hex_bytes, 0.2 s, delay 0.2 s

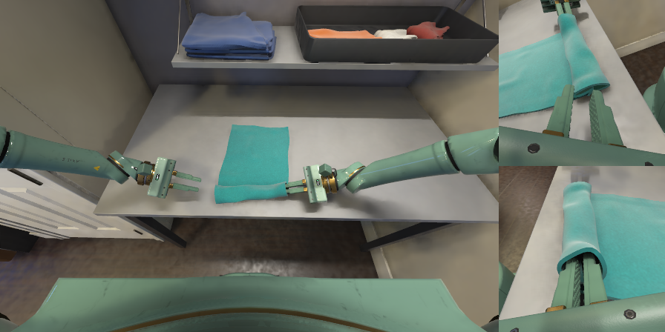R 114 530 264, -91 41 3, -9 -27 96, 6. L -165 494 263, 91 41 -3, -25 51 -82, 20. Base. Head 0 56. Camera 563, 0 83 56, 100 0 0

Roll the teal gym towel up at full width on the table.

7DA7F47687FB801799EA2800800800800800800D28800800800800800
